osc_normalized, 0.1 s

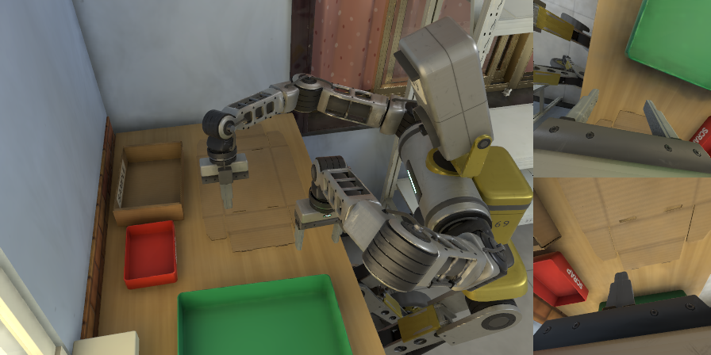R 538 -48 111, -4 26 -96, -99 -16 0, 0. L 329 75 109, 6 4 -100, 97 25 6, 79. Base. Camera 453 740 940, -1 -73 -69, -100 2 -1

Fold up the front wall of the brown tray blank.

[-0.002, -0.109, -0.043, 0.000, 0.000, 0.000, 1.00, -0.001, -0.145, -0.044, 0.000, 0.000, 0.000, -0.44, 0.000, 0.000, 0.000]
